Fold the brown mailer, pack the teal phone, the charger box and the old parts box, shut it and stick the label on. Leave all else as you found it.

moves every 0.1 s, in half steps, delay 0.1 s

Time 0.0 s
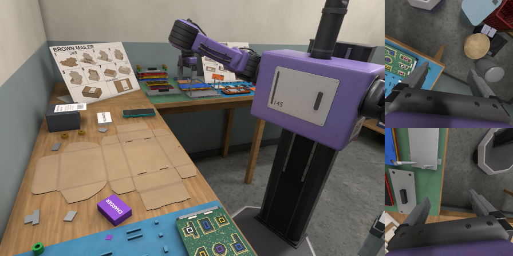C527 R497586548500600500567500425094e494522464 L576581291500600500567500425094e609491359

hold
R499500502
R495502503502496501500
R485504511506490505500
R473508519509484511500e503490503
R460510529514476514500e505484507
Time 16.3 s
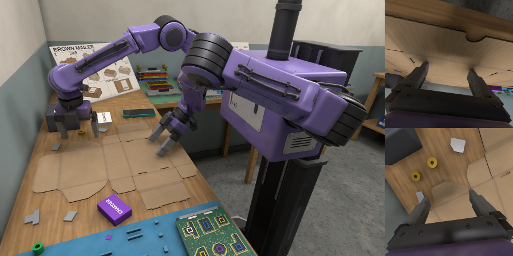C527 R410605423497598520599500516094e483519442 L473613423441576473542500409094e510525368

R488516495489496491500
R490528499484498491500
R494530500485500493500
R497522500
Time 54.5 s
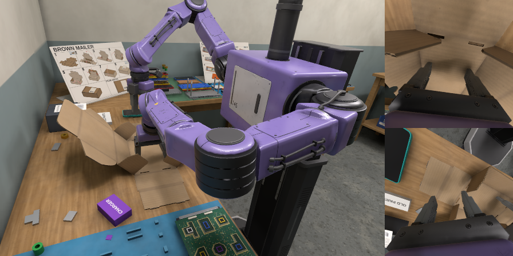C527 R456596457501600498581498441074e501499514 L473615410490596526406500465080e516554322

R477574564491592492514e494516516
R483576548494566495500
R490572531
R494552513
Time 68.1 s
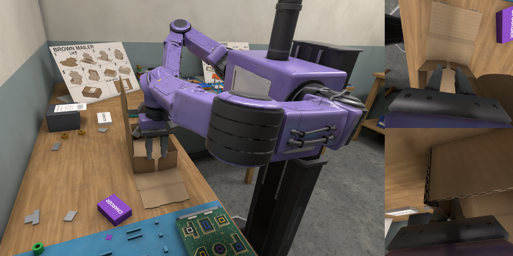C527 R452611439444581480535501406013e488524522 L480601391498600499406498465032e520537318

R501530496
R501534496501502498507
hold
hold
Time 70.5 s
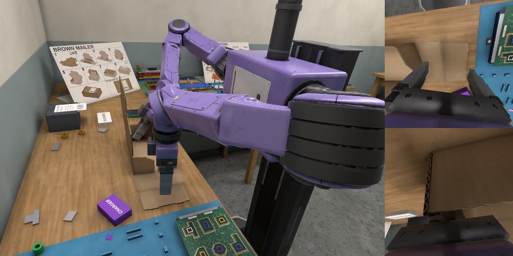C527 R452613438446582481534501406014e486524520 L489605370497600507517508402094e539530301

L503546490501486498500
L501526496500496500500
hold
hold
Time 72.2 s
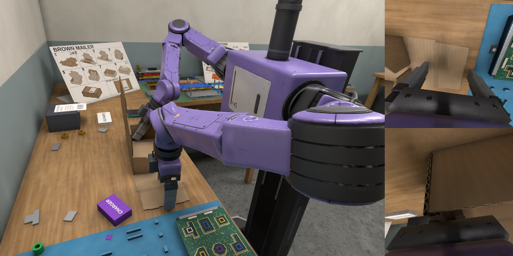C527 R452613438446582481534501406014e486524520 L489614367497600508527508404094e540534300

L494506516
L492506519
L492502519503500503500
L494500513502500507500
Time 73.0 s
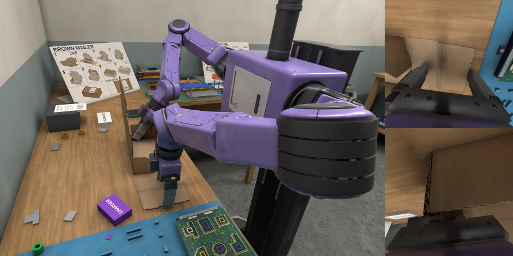C527 R452613438446582481534501406014e486524520 L488615369491599504526507404094e538533301

L489494504496482530500e505494497
L482488503504468517500e503496497
L482470506509468505500
L485452511508480499500
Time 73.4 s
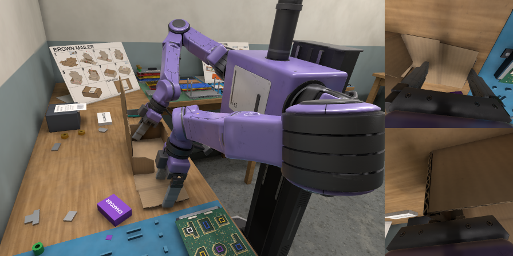C527 R452613439446582481534501406014e486524520 L487614369474596498532507406094e539532301

L485432524506492492500
L485422537507498488500e490462521
L480420549509498484500e480462530
L478422557509500484500e471466538
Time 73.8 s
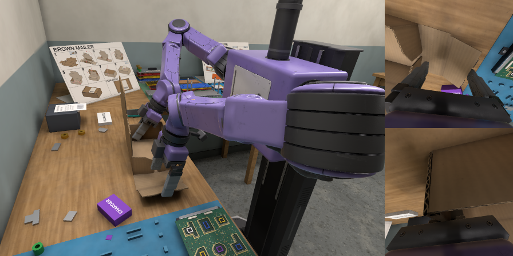C527 R452613439446582481534501406014e486524520 L485605372477597499540509409094e538527303

L476430569509504484500e460466550
L476438579507508485500e454472555
L475454586506512487500e447480563
L474470587503514490487e445488566
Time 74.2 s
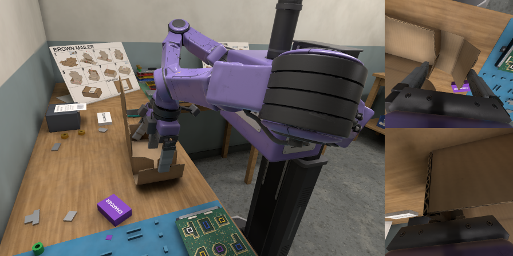C527 R452613439445582482534501406014e486524520 L482594381486599503540509409094e533521310

L475488583502512494500e449494564
L474498575501508498488e455498559
L477504562e465498551
L480504551502500501493e471502541
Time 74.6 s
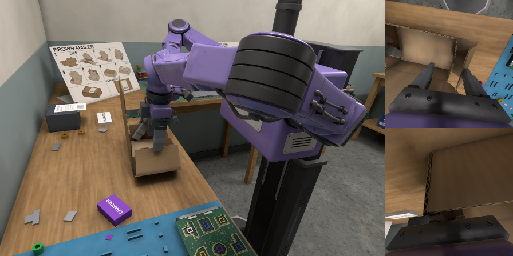C527 R452613439446582481534501406014e486524520 L478590395491599505534508406069e524519321

L487504534
L494502513
L506498477500500500500
L519492440497500500500
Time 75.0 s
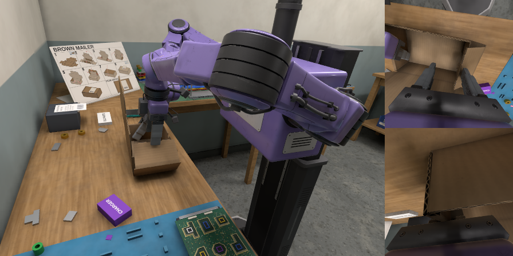C527 R452613439446582481534501406014e486524520 L476590401491599505534508406062e520519326

L532480406494500498500e555490431
L540472384490500497500e571490421
L544472373488500495500e581492419
L548478368488498495500e588498420
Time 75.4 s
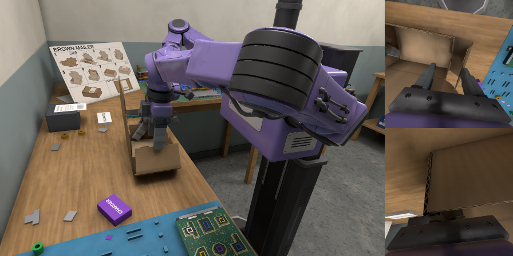C527 R452613439446582481534501406014e486524520 L480588389491600503534506406062e528518317

L549488367487498494500e591504422
L551500365488498495500e594516425
L548520371491500495500e593530429
L542536384e587542437
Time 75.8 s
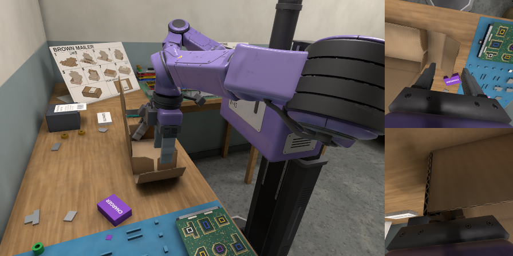C527 R452613439446582481534501406014e486524520 L488585368493600496535499406062e542519304

L528534419e560538456
L516522456
hold
hold
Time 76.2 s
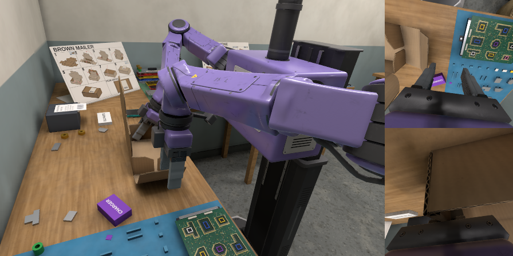C527 R452613439446582481534501406014e486524520 L493590353494600495535497406062e553524296

hold
hold
L481536497494498510500
L465562504492498519500
L456550534492498519500e449508520
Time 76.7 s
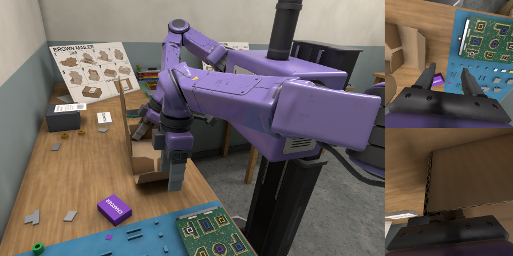C527 R452613439446582481534501406014e486524520 L493591353493600494535496406062e554525296

L455508566497500513500e433484540
L457470592e423464558
L458452603e422456568
L460456607e423458576
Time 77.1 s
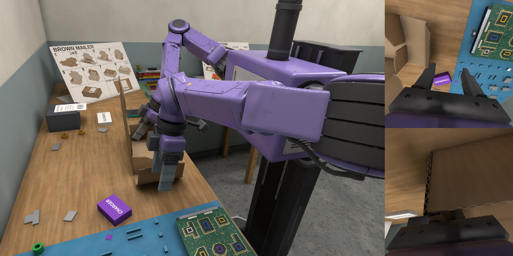C527 R452613439446582481534501406014e486524520 L486595360485598490536496407062e544524301

L458468609e423466582
L458490609e424476588
L458510606500500503500e427490587
L460528594497500510500e435500581
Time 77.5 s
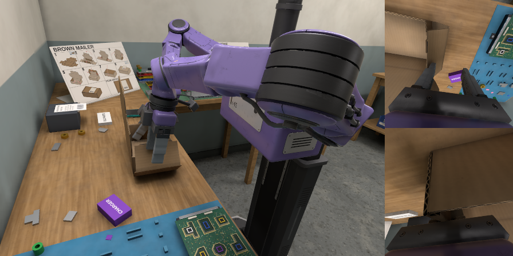C527 R452613439445582481534501406014e486524520 L480589377485598490536496407062e531517314

L464540577493500520500e447504573
L471548554490502531500e461504556
L477550530489502535500
L485552508490502534500
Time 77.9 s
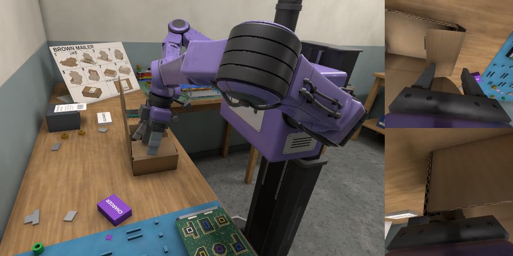C527 R452613439445582481534501406014e486524520 L474594391477596486537496407062e522517326

L489554491490500531494
L493556484490500531500
L495556478488500529494e487512515
L494554479488500527500
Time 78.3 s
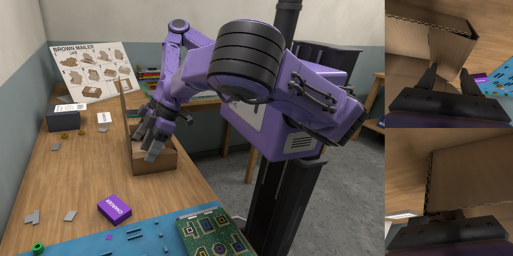C527 R452613439445582481534501406014e486524520 L472602392459589481537497407056e519517330

L495546481491500524494
L496536486494502516500
L498524490498502509495
L498514493
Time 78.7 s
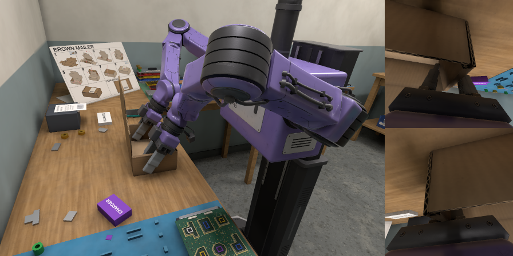C527 R452613438446582481534501406014e486524520 L471610389447582477537498407045e517519333

L499510492498500499493
L501506490
L500502487497498497491
L500500487
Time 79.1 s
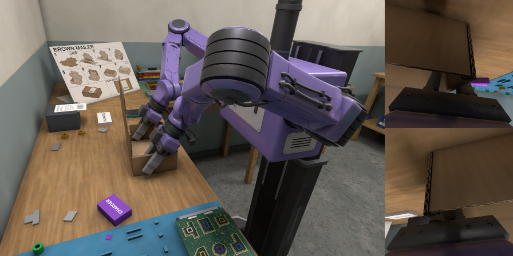C527 R452613438446582481534501406014e486524520 L471611389445581478536499407035e517520333

L499496489498498499473
L499494492
L498494493
L498494493
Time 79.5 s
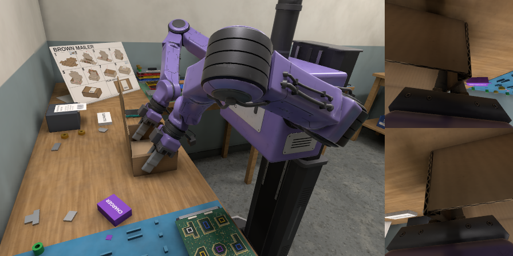C527 R452613438446582481534501406014e486524520 L471610388445581478536499407013e517519332

hold
hold
hold
L499508492498498499507
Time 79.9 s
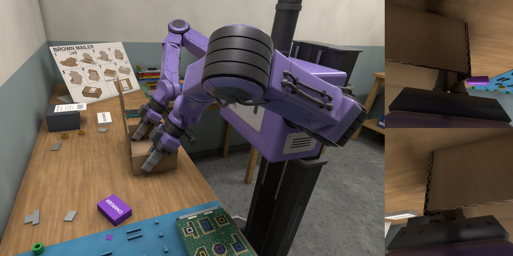C527 R452613438446582481534500406014e486524520 L471610389445581478535498406013e518519332

L499516492
L501524493
L500526494e489518504
L500532494
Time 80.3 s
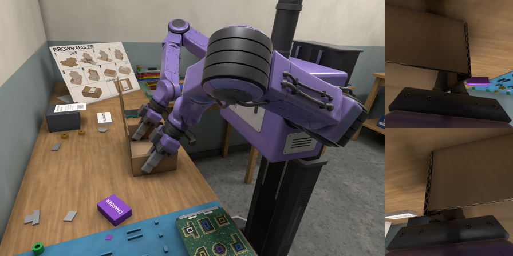C527 R452613438446582481534501406014e486524520 L471611388445581478535499406014e517519333

L500534494498496499507
L501532493
hold
hold
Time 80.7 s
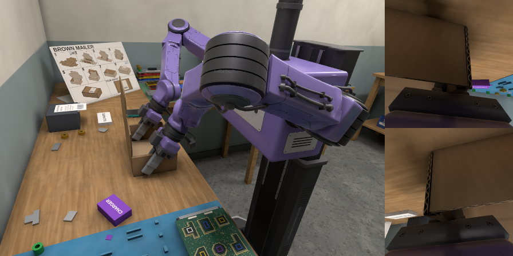C527 R452613438445582481534501406014e486524520 L471613388446581479535499406014e516521332

hold
hold
hold
R496504502500500503500 L498512496497498500500
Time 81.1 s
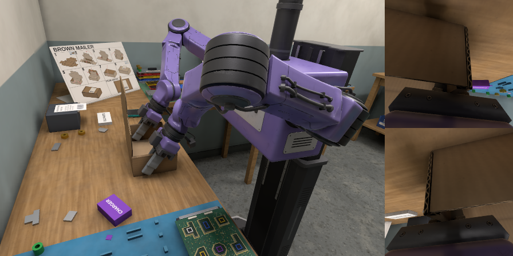C527 R452613438445582481534501406014e486524520 L471613388446582479535499406014e516521332

R497500500500500500522 L500502497499500502522
L498500499
hold
hold
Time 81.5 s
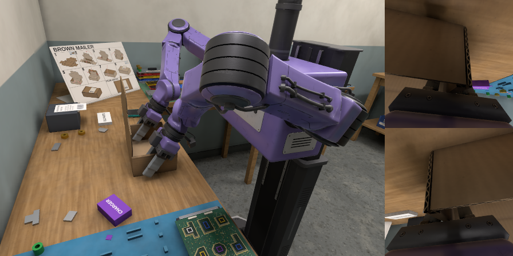C527 R453613438446582481534501406036e486524520 L472613388447582479535499406036e517521332

R497494500501500498500 L498496499500500497500
R503466503507500482500e517472504 L506464500505498478500e519488474
R513430506515500463500e531446500 L513426500515500458500e537478453
R524402518521500444500e543440508 L528396498520506441500e550476435
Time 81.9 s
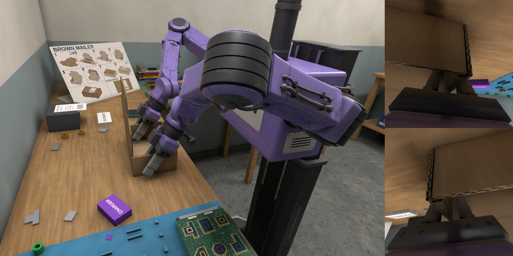C527 R452610439450585483534501406036e487523520 L472610388451585480536498407036e517521331

R534390528521498431505e537460515 L544388495524516434500e552484432
R525406563518498435500e539504543 L548404483518540442500e549502429
R506436605512496448515e549546572 L546430470508568457500e546520426
R487470643509498461500e558580590 L542456457499592473500e547534425
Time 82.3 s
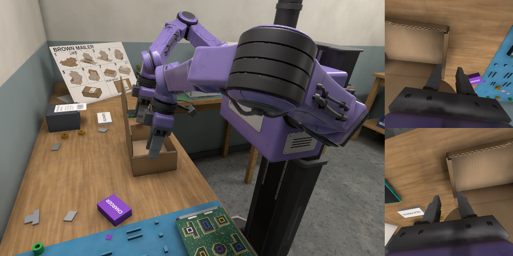C527 R456594445480598494534501406052e493516523 L478594386480598493524498403036e525518320

R476494663509498471512e562612591 L541470445494604482503e548542428
R469520665508502478500e558640580 L541478438493608486500e549544432
R463542662507504485512 L541480435493610486500e551540439
R460560657505508491500 L540482434493610486500e549542445
